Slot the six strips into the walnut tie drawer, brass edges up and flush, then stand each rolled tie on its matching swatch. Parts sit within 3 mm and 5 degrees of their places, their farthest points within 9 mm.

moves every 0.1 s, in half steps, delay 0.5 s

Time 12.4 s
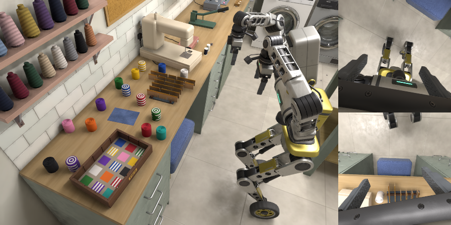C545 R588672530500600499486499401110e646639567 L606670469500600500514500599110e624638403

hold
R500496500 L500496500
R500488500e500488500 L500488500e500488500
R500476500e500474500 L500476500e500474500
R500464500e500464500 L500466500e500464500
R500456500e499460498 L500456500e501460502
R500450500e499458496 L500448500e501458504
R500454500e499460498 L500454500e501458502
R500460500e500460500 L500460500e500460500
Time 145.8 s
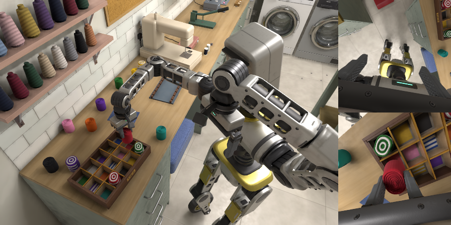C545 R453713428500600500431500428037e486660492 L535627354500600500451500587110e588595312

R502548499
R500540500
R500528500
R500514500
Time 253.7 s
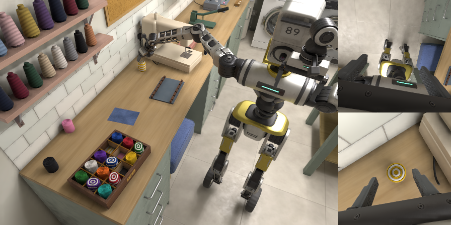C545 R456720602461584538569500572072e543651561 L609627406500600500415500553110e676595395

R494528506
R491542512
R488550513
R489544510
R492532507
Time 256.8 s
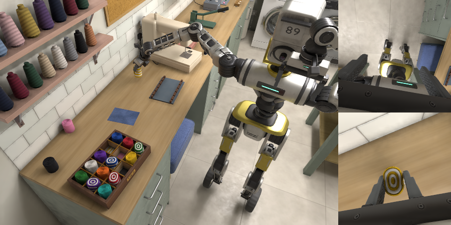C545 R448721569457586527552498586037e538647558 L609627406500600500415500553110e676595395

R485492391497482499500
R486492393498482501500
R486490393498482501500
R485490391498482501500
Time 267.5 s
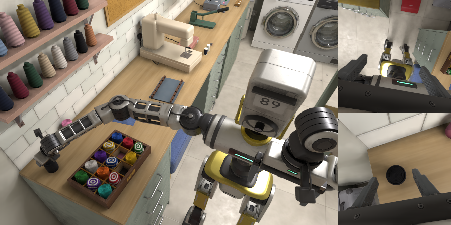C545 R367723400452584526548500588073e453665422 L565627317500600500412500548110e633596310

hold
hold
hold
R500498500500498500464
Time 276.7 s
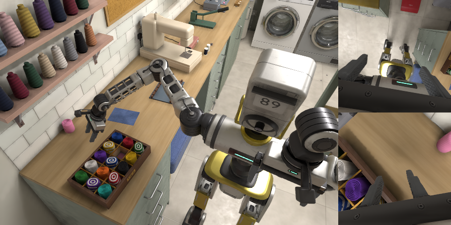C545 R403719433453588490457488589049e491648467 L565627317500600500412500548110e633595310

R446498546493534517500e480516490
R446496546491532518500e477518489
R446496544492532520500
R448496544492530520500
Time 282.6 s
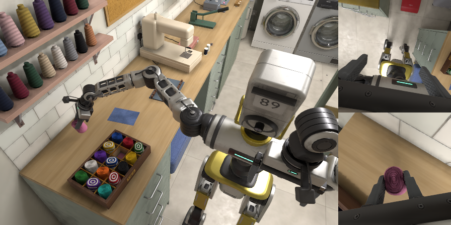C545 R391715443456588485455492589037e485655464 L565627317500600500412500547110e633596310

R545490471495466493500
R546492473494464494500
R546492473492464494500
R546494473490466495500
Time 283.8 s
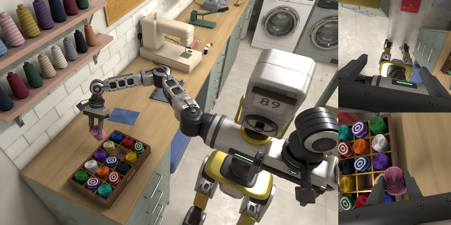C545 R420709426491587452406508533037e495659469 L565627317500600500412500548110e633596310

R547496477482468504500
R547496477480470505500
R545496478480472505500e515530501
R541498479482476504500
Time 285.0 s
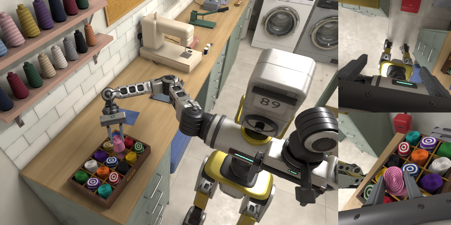C545 R446710413521567429404500472037e504673471 L565627317500600500412500548110e633595310

R498512501
R497528499
R497540499
R498546501
R500548500
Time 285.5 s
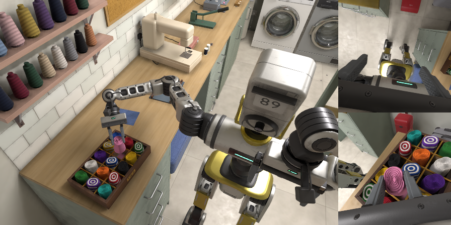C545 R446711413520567429404500472037e504673471 L565627317500600500412500548110e633595310

R500546500
R500538500e498520494
R500528500
R501514502
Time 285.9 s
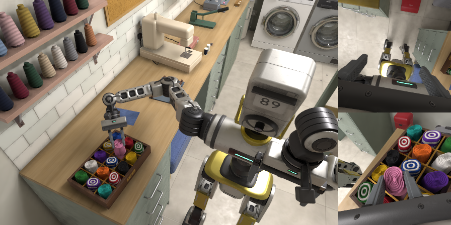C545 R446720413521567429404500472037e503675471 L565627317500600500412500548110e633595310

hold
R500500500
hold
R500500500500500500512
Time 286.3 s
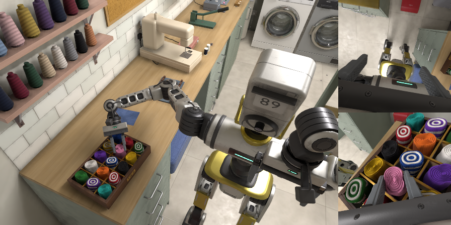C545 R446727412521567429404500472037e503679470 L565627317500600500412500548110e633596310

hold
hold
hold
hold
hold
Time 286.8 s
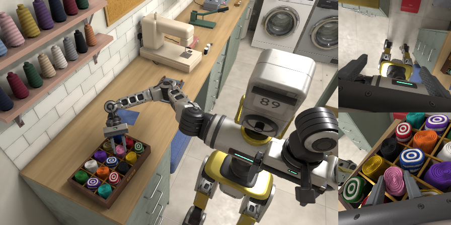C545 R446728413520567429404500472039e503679470 L565627317500600500412500548110e633596310

R500484500
R501464497
R505444490
R512428479
R521418463
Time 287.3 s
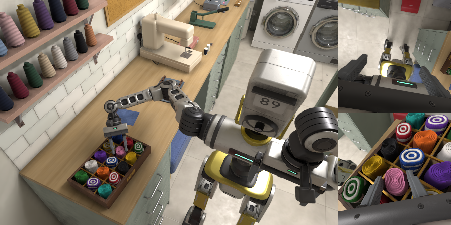C545 R446728413520567429404500472049e503679470 L565627317500600500412500548110e633596310

R529416450e508484506
R537416442
R541418441
R548426439
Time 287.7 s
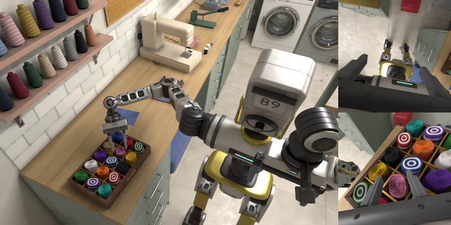C545 R447716410520567429404500472049e504674471 L565627317500600500412500548110e633596310

R556434436
R565444437e500492500
R571454437
R569468444
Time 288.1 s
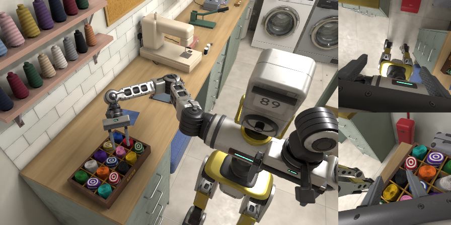C545 R454698398520567429404500472049e506670472 L565627317500600500412500548110e633595310

R563482455
R548492466
R533498478
R516498490
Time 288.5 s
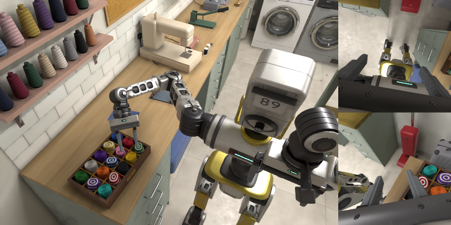C545 R468685384520567429404500472049e506667473 L565627317500600500412500547110e633596310

hold
R500500500
hold
hold
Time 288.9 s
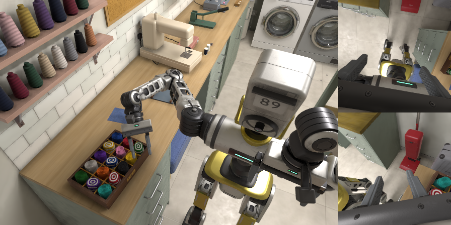C545 R480683376521567429404500472049e507665473 L565627317500600500412500548110e633596310

hold
hold
hold
hold
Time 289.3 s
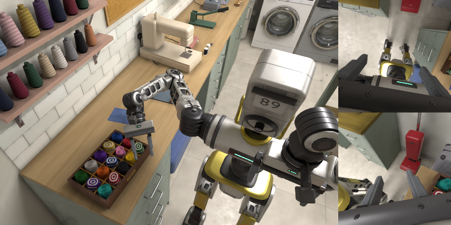C545 R480683376521567429404500472049e507665473 L565627317500600500412500548110e633596310

hold
hold
hold
hold
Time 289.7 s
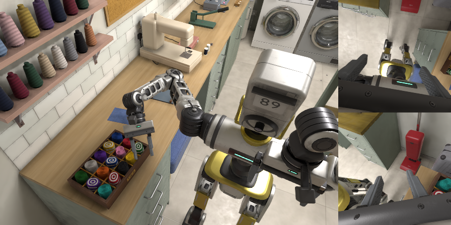C545 R480683376521567428404500472049e507665473 L565627317500600500412500548110e633596310

done
